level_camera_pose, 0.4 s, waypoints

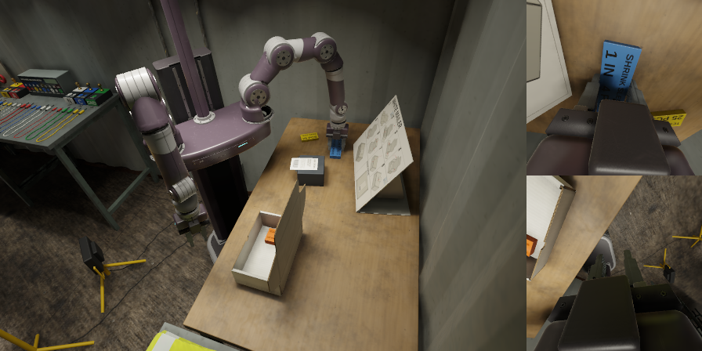R -315 778 574, -7 100 -4, -89 -8 -45, 34. L 232 912 1139, -1 100 0, -97 -1 26, 49. Base. Camera 928, -9 67 73, 99 13 0
R421695393493600496411492455034 L558728535499600500403499526049 B500500500

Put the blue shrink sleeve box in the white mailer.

L557714531499600500403499526047
